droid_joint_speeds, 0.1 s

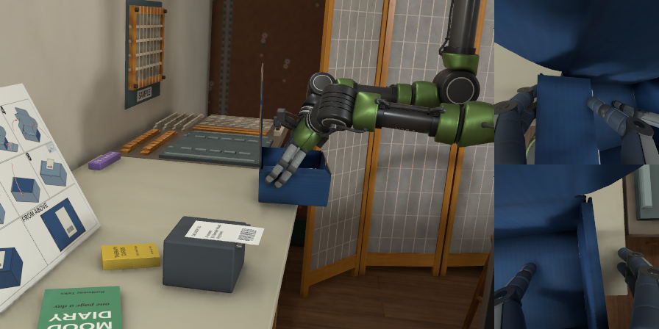R joints -5 -8 100 39 -74 77, 480 -125 820, 37 -1 -93, 8 -100 5, 121, tips 0 -70 145, 12 68 147, -12 68 146. L joints -7 -15 108 57 -64 73, 476 69 877, 53 -23 -82, -4 -97 24, 61, tips 0 24 142, 12 -55 148, -12 -51 149. Torso joints 692. Base. Camera 377 1386 1209, 13 -96 -24, -99 -14 6

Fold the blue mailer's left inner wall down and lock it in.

[0.00, 0.01, 0.00, 0.00, 0.00, 0.00, 0.16, 0.000, 0.000, 0.000, 0.000, 0.000, 0.000, 0.000, 0.000, 0.000, -0.29, -0.02, -0.02, -0.51, 0.37, 0.37, 0.64, 0.000, 0.000, 0.000, 0.000, 0.000, 0.000, 0.000, 0.000, 0.000, -0.002, 0.000, 0.000, 0.00]
